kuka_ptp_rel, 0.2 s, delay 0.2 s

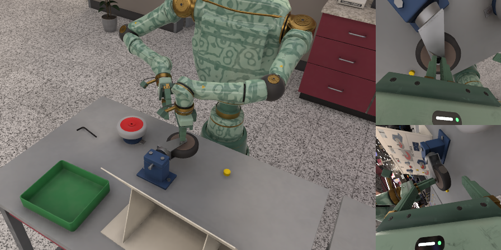R joints 22 59 -57 135 15 -45 -29, 400 -132 153, 70 53 -48, -38 -29 -88, 110. L joints 77 3 -86 72 106 -106 -130, 480 -25 127, 1 0 -100, -79 -62 -1, 10. Torso joints 415. Base. Camera 1342 374 966, -71 -31 -64, -44 89 6

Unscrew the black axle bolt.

L: PTP_REL {A1 1.25, A2 0.37, A3 -1.94, A4 0.61, A5 0.57, A6 2.20, A7 22.66}
L: GRIP(0.4)
